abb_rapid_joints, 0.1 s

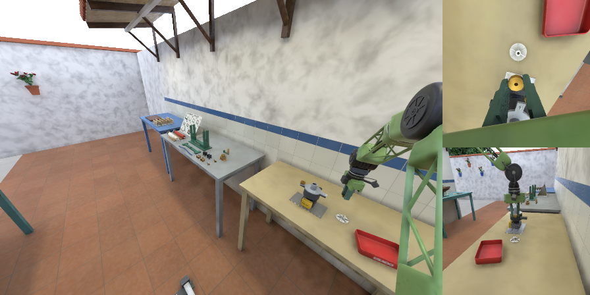R joints -2 40 94 0 46 -102, 901 34 144, 0 0 -100, -97 -25 0, 25. Torso joints 587. Base. Camera 16 247 740, 74 51 -43, 57 -82 0
MoveAbsJ [-2.3,39.7,94.0,0.3,46.2,-102.2], vmax, fine, tool0;
g_MoveTo 25.3;
Set_torso [587.3];
Set_base [0.0,0.0,0.0];

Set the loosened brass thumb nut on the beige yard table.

MoveAbsJ [-0.5,40.8,93.9,0.0,45.5,-83.8], vmax, fine, tool0;
g_MoveTo 21.9;
